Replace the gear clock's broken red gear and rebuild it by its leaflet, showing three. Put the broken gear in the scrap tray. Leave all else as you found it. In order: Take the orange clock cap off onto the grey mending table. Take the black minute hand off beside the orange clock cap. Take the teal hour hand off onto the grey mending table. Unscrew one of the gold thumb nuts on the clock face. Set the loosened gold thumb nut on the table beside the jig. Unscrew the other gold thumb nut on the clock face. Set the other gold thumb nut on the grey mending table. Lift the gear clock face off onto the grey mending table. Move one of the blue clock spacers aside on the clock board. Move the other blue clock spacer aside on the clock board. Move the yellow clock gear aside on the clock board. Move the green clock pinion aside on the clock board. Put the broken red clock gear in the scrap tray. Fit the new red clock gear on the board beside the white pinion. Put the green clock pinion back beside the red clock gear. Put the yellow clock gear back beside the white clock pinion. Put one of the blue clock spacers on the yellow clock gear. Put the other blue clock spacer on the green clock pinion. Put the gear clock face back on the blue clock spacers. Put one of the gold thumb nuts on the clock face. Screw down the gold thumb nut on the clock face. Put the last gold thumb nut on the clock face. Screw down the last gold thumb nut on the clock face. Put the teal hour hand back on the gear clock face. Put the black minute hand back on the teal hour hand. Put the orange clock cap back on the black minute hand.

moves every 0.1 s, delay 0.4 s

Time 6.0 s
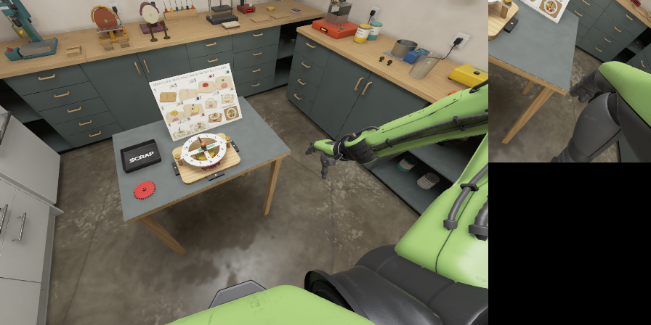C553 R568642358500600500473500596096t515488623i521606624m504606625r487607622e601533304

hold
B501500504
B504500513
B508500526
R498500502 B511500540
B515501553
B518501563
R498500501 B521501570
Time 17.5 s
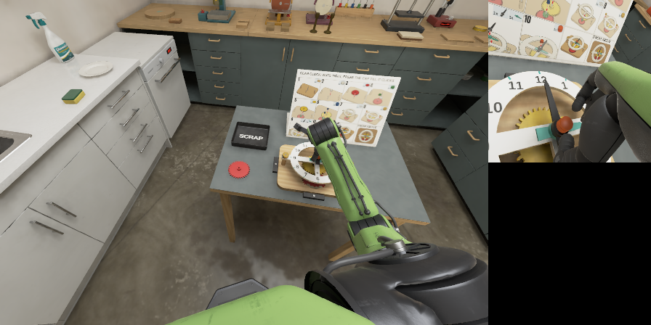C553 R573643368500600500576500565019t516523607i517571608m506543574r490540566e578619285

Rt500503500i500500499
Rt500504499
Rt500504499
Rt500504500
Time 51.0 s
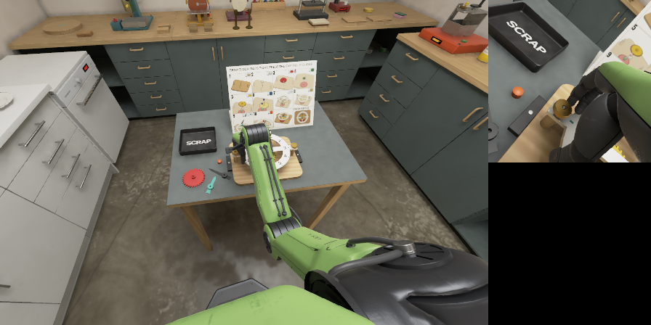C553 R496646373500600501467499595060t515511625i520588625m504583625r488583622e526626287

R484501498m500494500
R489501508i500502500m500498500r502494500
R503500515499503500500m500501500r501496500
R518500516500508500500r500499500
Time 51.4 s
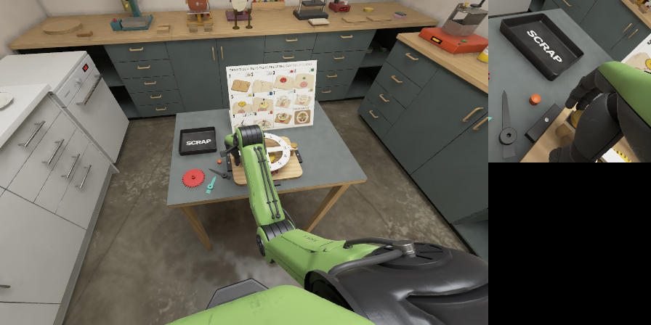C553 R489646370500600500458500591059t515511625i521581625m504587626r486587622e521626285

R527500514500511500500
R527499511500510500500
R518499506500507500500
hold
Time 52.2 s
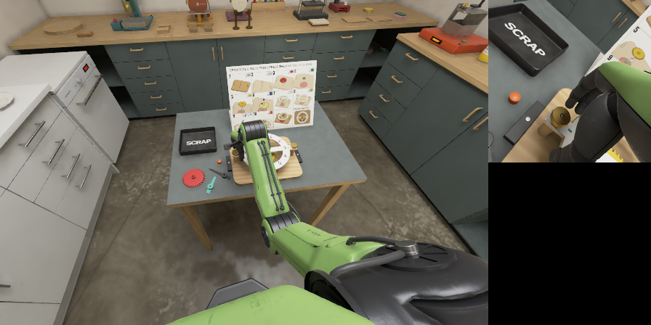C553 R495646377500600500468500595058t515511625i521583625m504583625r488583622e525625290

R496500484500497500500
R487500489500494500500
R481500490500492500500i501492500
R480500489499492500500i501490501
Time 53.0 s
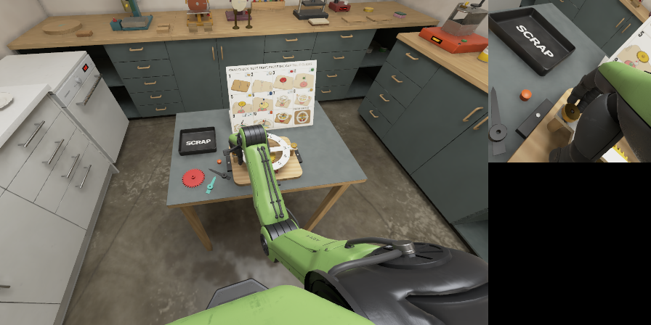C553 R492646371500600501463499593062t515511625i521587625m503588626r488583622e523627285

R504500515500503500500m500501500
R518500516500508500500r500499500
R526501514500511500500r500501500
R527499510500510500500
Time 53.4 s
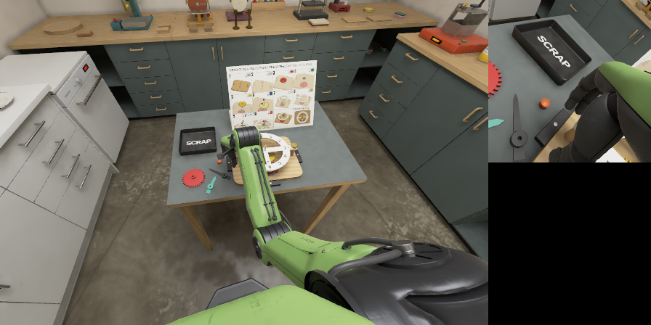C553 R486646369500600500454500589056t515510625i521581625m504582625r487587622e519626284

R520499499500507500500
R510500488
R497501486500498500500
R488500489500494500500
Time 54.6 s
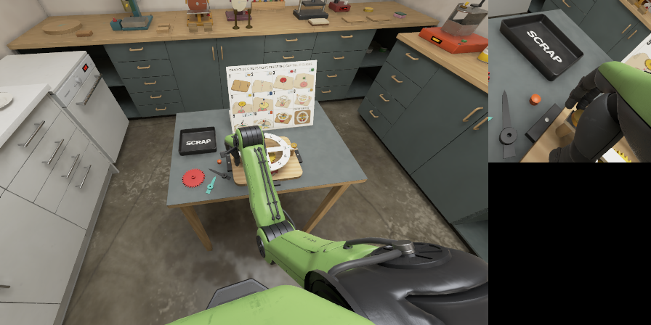C553 R489646370500600501458499591059t515510625i521581625m504588625r486588622e521627284

R527501514500510500500m500502500r500501500
R527499510500510500500
R520499499500507500500
R510500489
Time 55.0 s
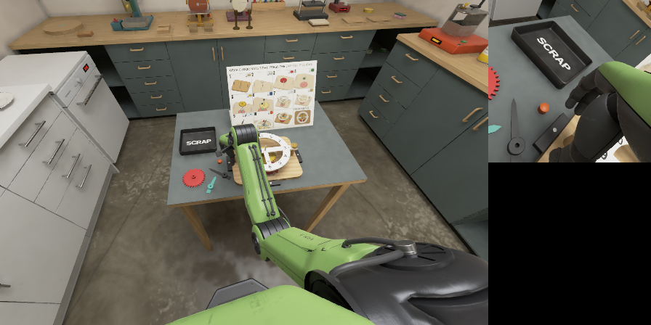C553 R486646372500600500456500590057t515510625i521583625m504581625r488582622e519625287

R497501486500497500500
R487500489500494500500
R482500490500493500500i501492500
R480500489500492500500i501490500
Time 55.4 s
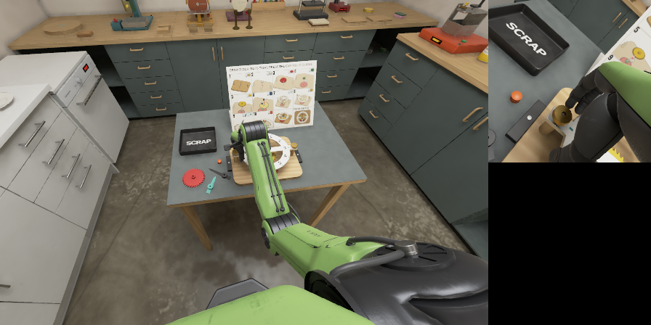C553 R495646375500600500468500595058t515511625i521583625m504583625r488583622e525625289

R480501487499492500500i500491500m501494500
R481501488499492500500i500498500m501491499
R484501497i500502500m500492499
R490501508m500498500r502492500
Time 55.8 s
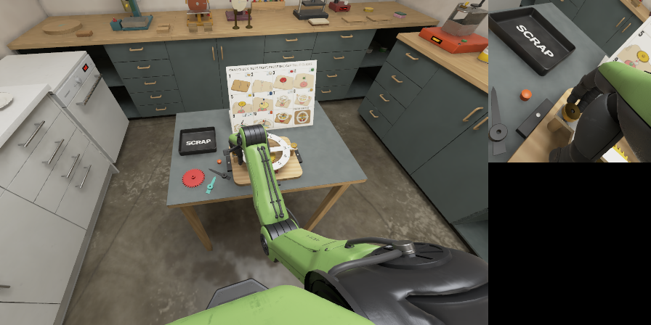C553 R493646371500600501463499593063t515511625i521588625m503588626r488583622e523627285

R504500515500503500500m500501500r501494500
R518500516500508500500r500499500
R526500514500510500500m500502500
R526499511500510500500
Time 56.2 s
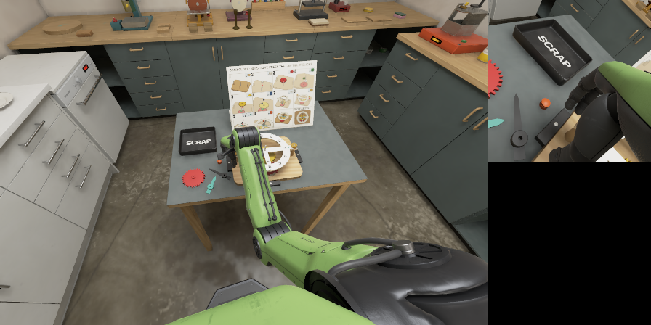C553 R486646369500600500454500589056t515510625i521581625m504581625r487587622e519626284

R517499507500507500500r500501500
R507500503
hold
hold
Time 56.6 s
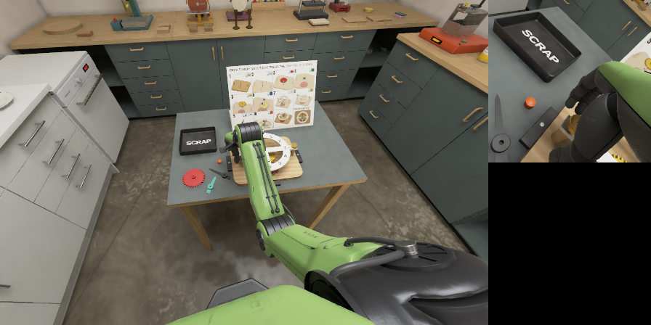C553 R491646375500600500462500593057t515511625i521583625m504582625r488582622e522625288

R503500492
R504500485
R497500485500497500500
R488500490500494500500
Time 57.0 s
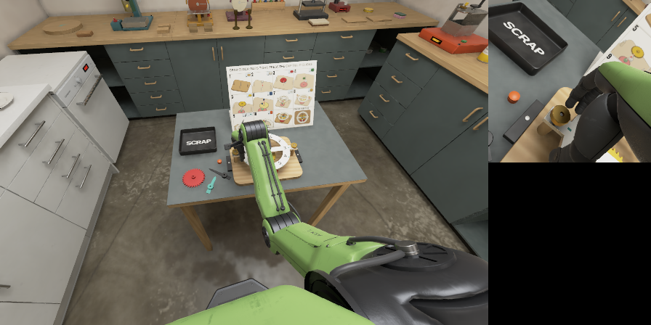C553 R495646377500600500468500595058t515511625i521583625m504583625r488583622e525625290

R482500491500493500500i500492501
R480500489500493500500i501490501
R479500487499492500500i500491501m501496500
R481501488499492500500i500497500m502491500
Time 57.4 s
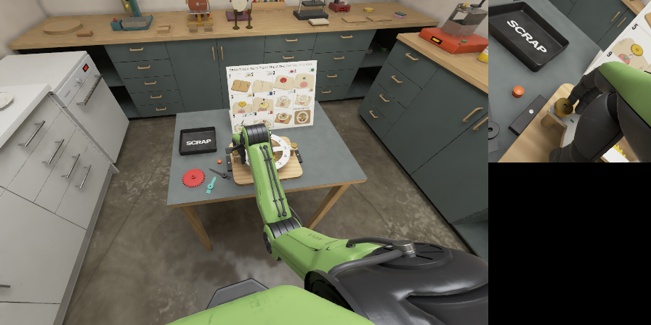C553 R496646373500600500467500594061t515511625i520590625m504583625r488583622e526627286

R484501497i500501500m501492500
R490501508m500498500r501493500
R504499515500503500500i500502500m500501500r501494500
R518500516500508500500r500499500
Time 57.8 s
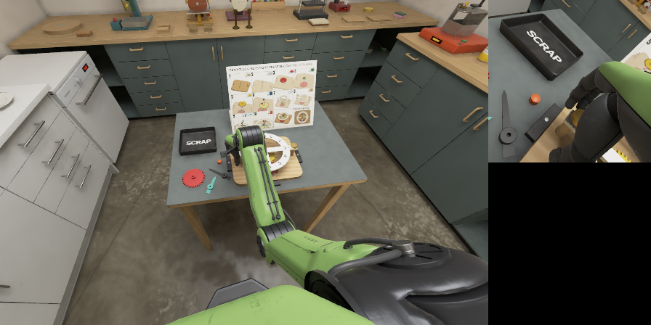C553 R489646370500600501458499591060t515510625i521581626m503588626r486588622e521626284

R527501514500511500500
R527499510500510500500
R520499499501507500500r500501500
R510500489501502500500
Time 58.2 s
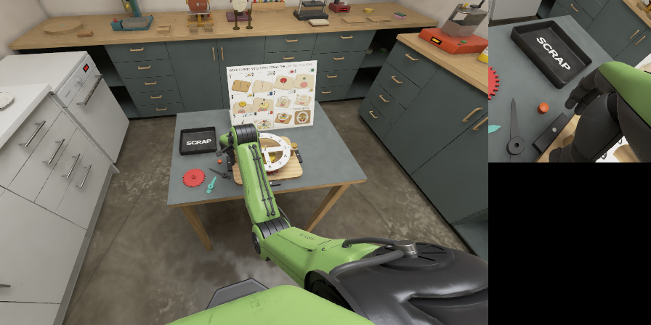C553 R486646372500600500456500590057t515510625i521582626m504582626r488583622e519625287

R497501486500498500500
R487500489499494500500
R482500490499493500500i501493500
R480500489499492500500i501490500
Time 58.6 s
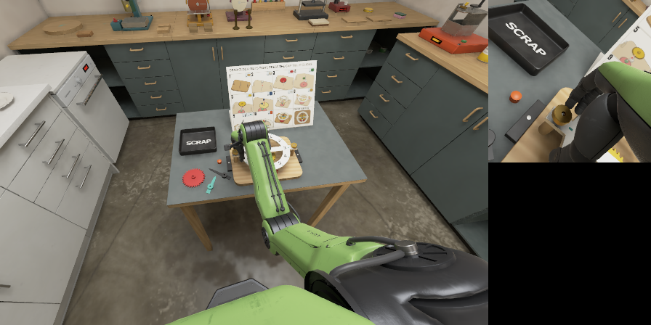C553 R496646375500600500468500595057t515511625i521582626m504583626r488583622e525625289

R480501487500492500500i500491499
R481501488500492500500i500497500m501491499
R484501497i500501500m500492499
R489501508i500503501m500498500r502492500
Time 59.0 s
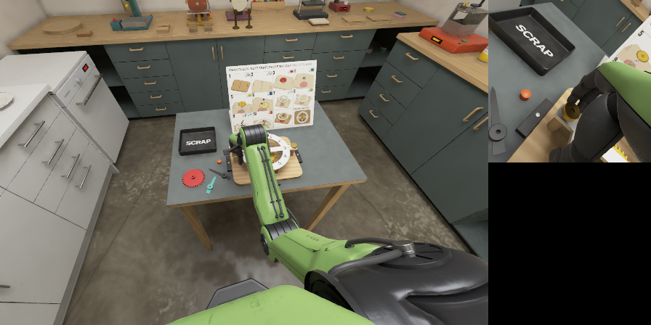C553 R493646371500600501463499593062t515511625i521588626m503587626r488583622e523626285

R504500515500503500500i500502500m500501500r501494500
R518500516500508500500r500499500
R527500514500510500500
R527499510500510500500m500501500
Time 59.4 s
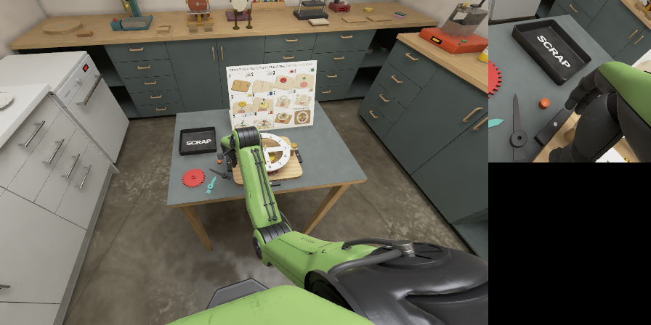C553 R486646369500600500455499589056t515510625i521581625m504582625r487587622e519626284

R520499499500507500500
R510500489r500501500
R497500486500497500500
R487500489500494500500
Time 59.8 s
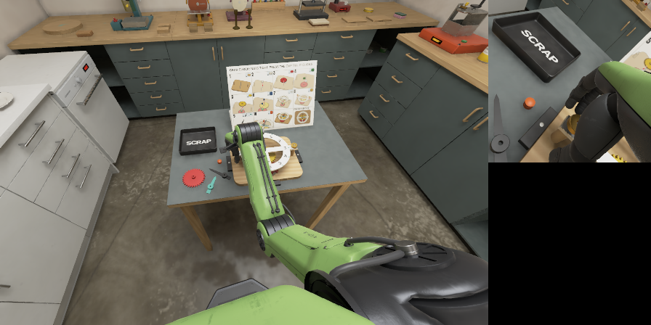C553 R491647375500600500463500593057t515511625i521582625m504582625r488582622e523625288

R482501490499493500500i501493500
R480501489499492500500i501490501
R480501487499492500500i500491500m501495500
R481501488500492500500i500497500m502491499
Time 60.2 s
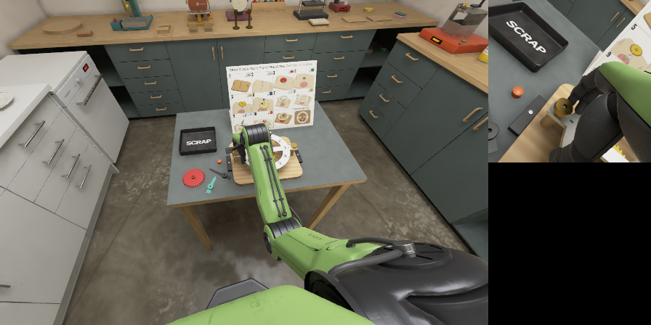C553 R496646373500600501467499594061t515511625i520589625m504583625r488583622e526627286

R484501497i500501500m501492499r501495500
R490500508i500503500m500498500r501492500
R504499515500503500500m500501500r501494500
R518500516500508500500r500499500
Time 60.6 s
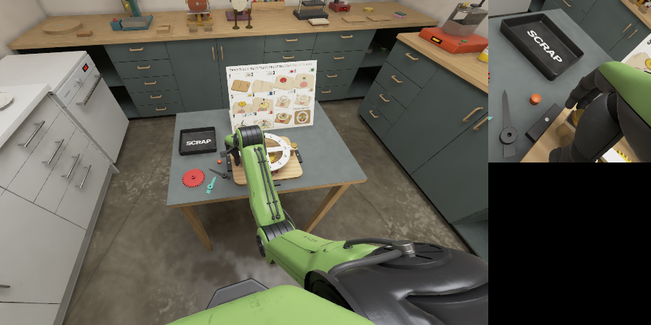C553 R489646370500600501458499591059t515510625i521581626m504588626r486588622e521626284

R526501514500511500500r500501500
R526500511500510500500
R517499507500506500500
R507499503
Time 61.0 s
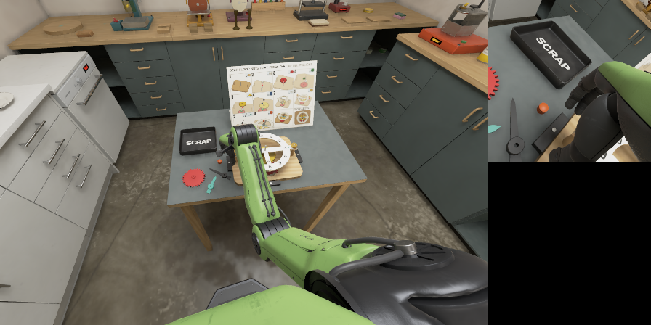C553 R486646372500600501456499590057t515510625i521582625m504582625r488582622e519625287

hold
R500500500500500500500
R501500498
R503500492
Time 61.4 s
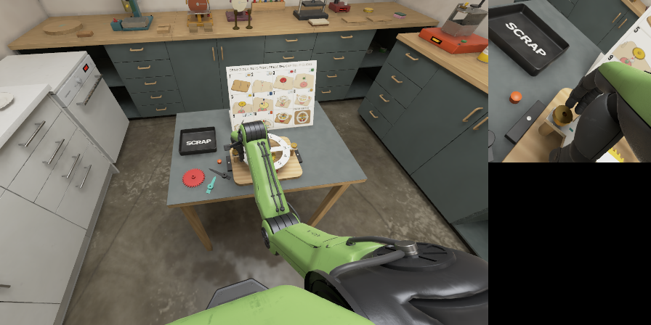C553 R495646377500600500468500595057t515511625i521583625m504583625r488583622e525625290

R503500486
R496500486500497500500
R487500490500494500500
R481501490499493500500i501493500
